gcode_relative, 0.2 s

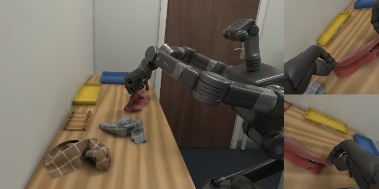R 583 -243 877, 6 14 -99, 94 -34 1, 0, tips 14 58 113, 21 47 121, 5 46 113, -10 40 66, -21 40 59. L 646 -50 894, -4 -10 -99, -89 46 -1, 0, tips 13 -45 122, 22 -52 126, 5 -51 125, -11 -43 56, -22 -42 51. Base. Camera 710 984 1231, -9 -94 -32, -100 8 6

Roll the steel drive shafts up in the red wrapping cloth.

T1 G91 G1 X-0.5 Y1.1 Z-0.3 A-0.5 B0.1 C-0.6 S72.5
T1 M100 (index) -1.0 -0.2 -0.2
T2 G91 G1 X2.9 Y0.4 Z1.2 A0.2 B0.1 C-0.3 S0.0
